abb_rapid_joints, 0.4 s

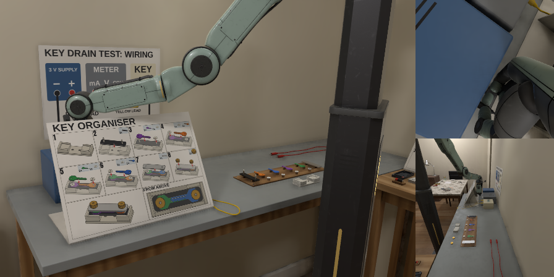R joints -31 31 46 0 -77 155, 598 311 839, 32 49 -81, -45 -67 -59, 0, tips 22 43 129, 25 66 132, 8 54 76, -13 51 67. Torso joints 828. Base. Camera -212 1064 1265, 43 -87 -23, -89 -45 3
MoveAbsJ [-31.0,30.8,45.7,0.1,-77.5,154.7], vmax, fine, tool0;
g_MoveTo 0.0;
Set_thumb [22.0,43.1,128.6];
Set_index [24.7,66.0,131.6];
Set_middle [8.0,53.7,76.2];
Set_ring [-13.4,51.3,67.5];
Set_torso [827.5];
Set_base [0.0,0.0,0.0];

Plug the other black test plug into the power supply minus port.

MoveAbsJ [-30.1,31.8,43.9,-0.2,-76.5,154.2], vmax, fine, tool0;
g_MoveTo 0.2;
Set_thumb [26.3,66.9,114.5];
Set_index [29.9,43.0,115.2];
Set_middle [7.9,53.8,76.8];
Set_ring [-13.4,51.0,68.0];
Set_base [0.1,0.0,0.0];
